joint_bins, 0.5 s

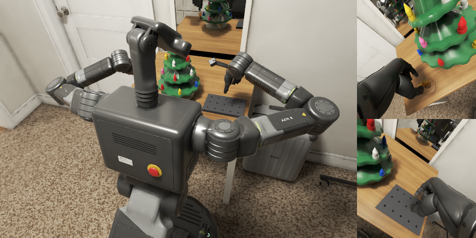R joints 90 51 -71 123 64 -77 65, 481 -127 913, -3 17 -98, 98 18 0, 13, tips 15 27 124, 15 67 125, 6 43 74, -10 40 66, -21 39 60. L joints 53 67 -33 139 57 -92 59, 412 257 887, 0 -4 -100, -100 -3 0, 18, tips 15 -24 124, 15 -69 125, 6 -43 74, -10 -40 66, -21 -39 60. Torso joints 190. Base. Camera -391 -315 1596, 64 32 -70, 39 -92 -7

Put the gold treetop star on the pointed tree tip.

128 128 128 128 128 128 128 35 128 128 128 128 128 128 128 128 128 128 128 128 128 128 128 127 129 128 128 128 129 128 44 128 131 128 128 124 128 128 128 129 128 128 128 127 128 129 128 128 128 128
